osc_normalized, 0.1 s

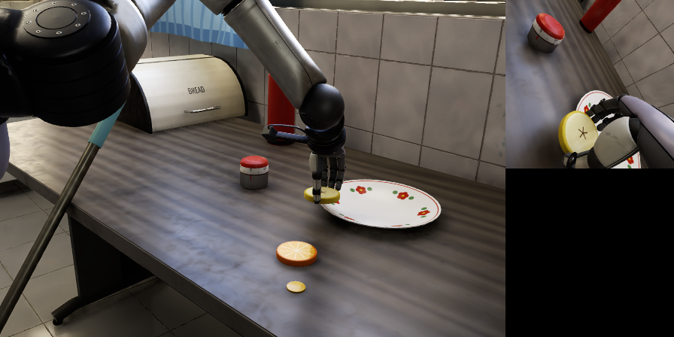R 406 -479 811, -1 1 -100, 92 -40 -1, 58, tips 13 5 104, 18 76 106, 3 75 105, -10 71 102. Camera -427 -320 1156, 94 -4 -34, -4 -100 1

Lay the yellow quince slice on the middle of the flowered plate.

[0.040, -0.128, -0.005, -0.002, 0.001, -0.061, -0.06, 0.000, 0.000, 0.000, 0.000, 0.000, 0.000, 0.000, 0.000, 0.000, 0.000, 0.000, 0.000]
